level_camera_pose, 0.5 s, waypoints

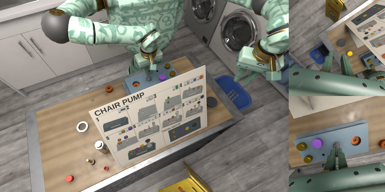R 3 609 470, 0 100 0, -91 0 -41, 9. L 332 474 325, -1 100 0, -93 -1 36, 24. Base. Camera 729, -3 87 49, 100 3 0
R501652368500600500409500459009 L583618331499600500407499536024 B500500500

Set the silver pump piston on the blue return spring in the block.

R501655368500600500409500459007
